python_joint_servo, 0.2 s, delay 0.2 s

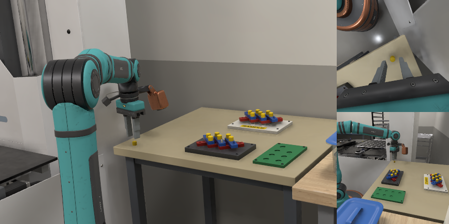R joints -40 -1 103 0 78 43, 506 374 41, 0 -1 -100, 5 100 -1, 34. Camera -495 -1001 549, 63 74 -25, 74 -66 -8
arm.servo_j([-0.700, -0.018, 1.795, -0.005, 1.369, 0.751])
arm.gripper.move(0.034)

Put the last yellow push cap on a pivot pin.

arm.servo_j([-0.698, -0.018, 1.800, -0.002, 1.364, 0.748])
